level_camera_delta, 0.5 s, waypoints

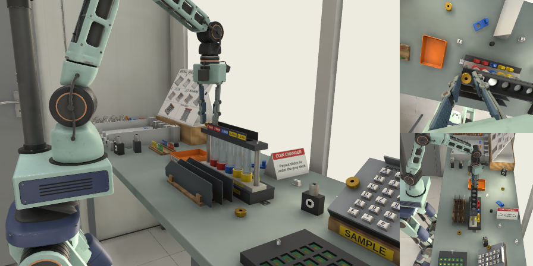R 33 180 1068, 0 100 0, 86 0 -51, 35. Base. Camera 383, 0 21 98, 100 0 0

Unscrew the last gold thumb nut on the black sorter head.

R500500500500496500465 B499500500
